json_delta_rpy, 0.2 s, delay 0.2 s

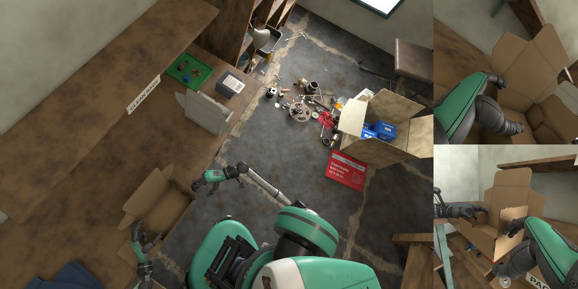R 400 -179 880, 8 72 -69, 82 35 45, 65, tips 15 7 125, 24 86 126, 6 88 125, -10 41 66, -21 39 60. L 497 67 875, 11 -99 -10, -99 -9 -11, 81, tips 21 1 124, 24 -94 125, 10 -96 124, -10 -41 64, -22 -39 58. Base. Camera 352 21 1965, 10 -38 -92, -83 -54 13

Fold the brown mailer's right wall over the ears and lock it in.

{"right": {"position": {"x": 8.4, "y": -3.2, "z": 4.7}, "rotation": {"roll": -1.0, "pitch": -5.8, "yaw": 5.6}, "grip": 0.69}, "left": {"grip": 0.83}}
